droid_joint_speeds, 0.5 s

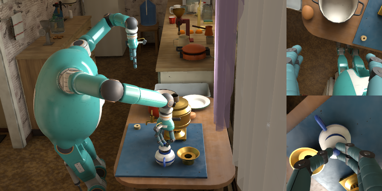R joints 93 83 -102 101 -79 63 77, 437 -372 126, -4 3 -100, -73 69 5, 4, tips 0 -10 145, 12 11 146, -12 12 146. L joints 107 79 -68 124 -65 95 -19, 348 205 351, 1 0 -100, 0 -100 0, 126, tips 0 75 145, 12 -74 147, -12 -74 147. Torso joints 474. Camera 232 -1825 1085, 7 90 -43, 99 -10 -6

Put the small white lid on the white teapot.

[-0.07, -0.04, 0.00, -0.03, -0.01, -0.08, -0.01, 1.00, 0.000, 0.000, 0.000, 0.000, 0.000, 0.000, 0.000, 0.000, 0.000, 0.00, 0.00, 0.00, 0.00, 0.00, 0.00, 0.00, 0.00, 0.000, 0.000, 0.000, 0.000, 0.000, 0.000, 0.000, 0.000, 0.000, 0.000]
